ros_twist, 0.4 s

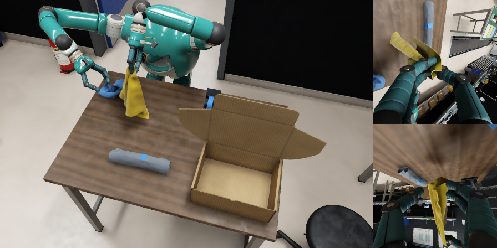R 494 -136 198, 24 69 -68, -95 32 -1, 44, tips 0 -31 146, 12 30 147, -12 30 147. L 522 44 356, 64 -4 -77, 77 2 64, 0, tips 0 0 143, 12 -4 148, -12 -6 147. Base. Camera 1321 470 1184, -58 -15 -80, -25 97 1

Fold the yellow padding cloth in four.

right_twist: {linear: {x: -0.028, y: 0.017, z: -0.049}, angular: {x: 0.48, y: -0.14, z: -0.02}}
right_gripper: {position: 0.045}
right_thumb: {thumb_x: 0.000, thumb_y: 0.000, thumb_z: 0.000}
right_index: {index_x: 0.000, index_y: 0.000, index_z: 0.000}
right_middle: {middle_x: 0.000, middle_y: 0.000, middle_z: 0.000}
left_twist: {linear: {x: -0.001, y: -0.001, z: 0.025}, angular: {x: 0.06, y: -0.13, z: 0.02}}
left_gripper: {position: 0.000}
left_thumb: {thumb_x: 0.000, thumb_y: 0.000, thumb_z: 0.000}
left_index: {index_x: 0.000, index_y: 0.000, index_z: 0.000}
left_middle: {middle_x: 0.000, middle_y: 0.000, middle_z: 0.000}
cmd_vel: {linear: {x: 0.000, y: 0.000}, angular: {z: 0.000}}
